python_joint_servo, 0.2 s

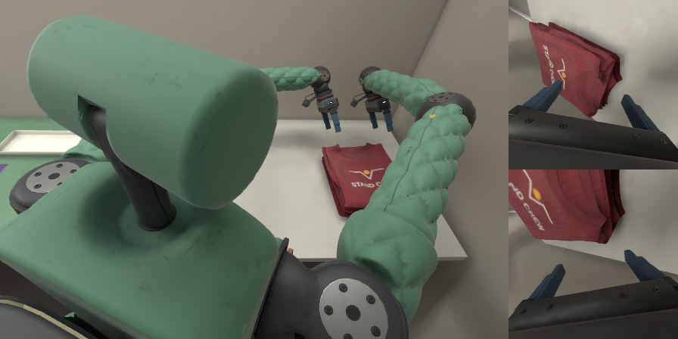R joints 97 19 -123 49 -85 102 -96, 996 -326 963, -30 -52 -80, 76 37 -53, 110. L joints 85 13 -91 63 121 -75 -15, 904 -136 963, -30 -51 -80, 77 37 -52, 110. Torso joints 685. Base. Camera -53 -169 1625, 65 26 -72, 39 -92 2
right.servo_j([1.695, 0.324, -2.140, 0.854, -1.486, 1.787, -1.673])
right.gripper.move(0.110)
left.servo_j([1.475, 0.228, -1.585, 1.095, 2.114, -1.305, -0.267])
left.gripper.move(0.110)
torso.move(0.685)
base.move(0.000, 0.000, 0.000)

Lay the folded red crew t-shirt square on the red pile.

right.servo_j([1.769, 0.421, -2.115, 1.010, -1.464, 1.730, -1.576])
left.servo_j([1.545, 0.247, -1.612, 1.197, 2.045, -1.283, -0.205])
